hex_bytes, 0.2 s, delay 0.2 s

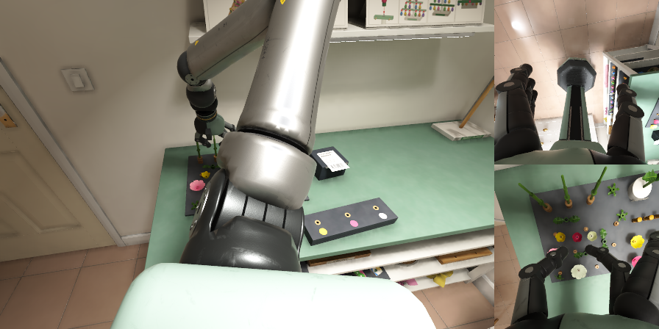R -113 455 639, 2 94 34, 100 -4 6, 26, tips 0 -23 145, 23 102 129, 0 21 146, -23 102 129. L -432 309 -89, 0 100 0, 7 0 100, 126, tips 0 76 145, 23 -74 147, 0 -74 147, -23 -74 147. Base. Head -86 41. Camera 643, 0 65 76, 100 0 0

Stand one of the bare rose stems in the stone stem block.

8D697395F86A8516F2CA7800800800800800800800800800800800800800800800800800800000800800800800800800800800800800800800800800800800800
